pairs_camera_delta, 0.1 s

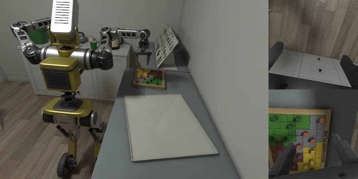R 59 -189 1161, -5 83 55, -99 4 -14, 70. L -613 -379 1374, -4 84 54, -99 -9 5, 110. Base. Camera 644, 4 -84 -54

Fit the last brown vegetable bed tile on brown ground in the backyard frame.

R: position x=-7 y=+7 z=-10 rotation rx=-0.8 ry=+0.1 rz=+0.0 | L: position x=+0 y=+0 z=+0 | base forward=+0 left=+0 turn_left=+0.0
